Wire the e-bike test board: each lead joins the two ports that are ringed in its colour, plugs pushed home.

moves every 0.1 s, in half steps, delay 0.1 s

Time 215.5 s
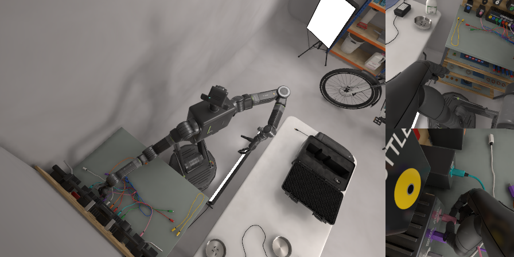C560 R397921336494577436431543558000t516538605i518560607m507545562r490542556l478542551e475882405 L636864425432566531518473595096t515512623i521394624m504394625r487393622l472396602e704810503

R489482481500508500500
R488480479
R488480479499502503500
R488480479
R491482480499500503500t509527478i507470476r500501500
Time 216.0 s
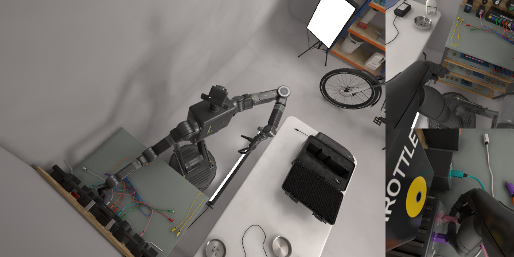C560 R396920335491577437436544563000t513539605i518560607m507545562r490542556l478542551e475880402 L636864425432566531518474595096t515512623i521394624m504394625r487393622l472396602e704810503

hold
hold
R493482486
hold
hold
R499488494t509524482i507471479m500500501
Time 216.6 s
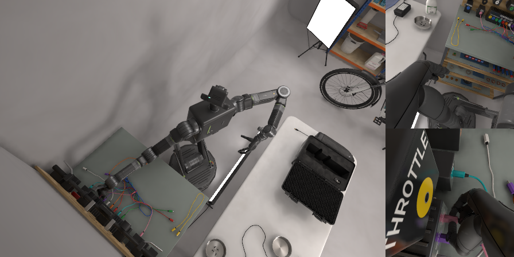C560 R396920334491578438436543564000t512540605i518561607m507545562r490543556l478542551e474880401 L636864425432566531518473595096t515512623i521394624m504394625r487393622l472396602e704810503

R503494501t507512492i504482490m500499505r500498504l500500502
R504496503t506496500i501497498m500498508r500496506l501497505
R504496503t504490502i499504500m500499506r500498505l500498504
R504496500t504490502i499505500m500500506
R506496504t502492502i499505501m500500505r500500502l500500502
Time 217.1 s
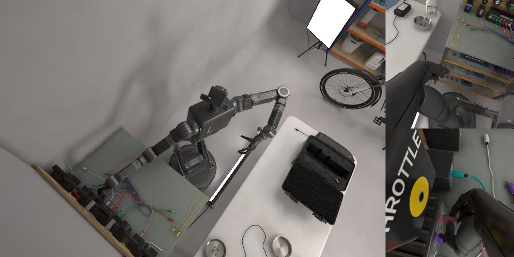C560 R396920334490577437435543563003t517535605i518561607m507543569r490540561l478539555e475881402 L636864424432566531517473595096t515512623i521394624m504394625r487393622l472396602e703810503

R510492511t501498500i500502500r500500502
R511488519t500501499r500500502
R515484528t499502499i500499500r500500502l501500502
R518480538r500500502
R519478542r500500502e507518543
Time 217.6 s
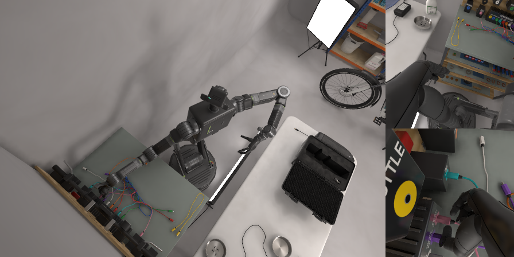C560 R398918338490577437435543563010t518529606i518565607m507543574r490540564l478539558e476883406 L636864424432566531518473595096t515512623i521394624m504394625r487393622l472396602e704810503

R519480542l500500501
R515486526
hold
hold
hold
